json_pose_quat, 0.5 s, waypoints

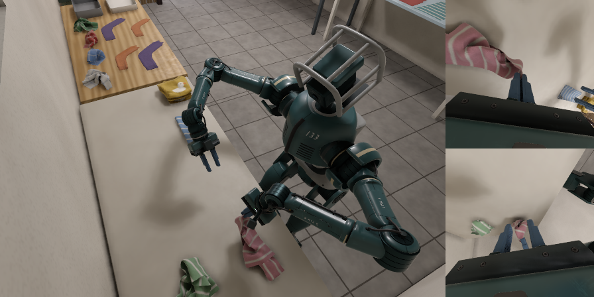R 449 -72 1038, -12 60 -79, -98 -20 -1, 32. L 425 148 1013, 24 -33 -91, 24 -89 39, 2. Base. Camera 693 488 1879, -29 -57 -77, -90 44 1
{"right": {"position": [0.449, -0.072, 1.038], "rotation": [0.208, -0.735, 0.596, 0.248], "gripper": 0.032}, "left": {"position": [0.425, 0.148, 1.013], "rotation": [0.185, 0.967, 0.143, 0.099], "gripper": 0.002}, "base": [0.000, 0.000, 0.000]}

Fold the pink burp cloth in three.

{"right": {"position": [0.449, -0.071, 1.039], "rotation": [0.295, -0.671, 0.607, 0.308]}, "left": {"position": [0.431, 0.138, 1.053], "rotation": [0.120, 0.965, 0.184, 0.141], "gripper": 0.000}}
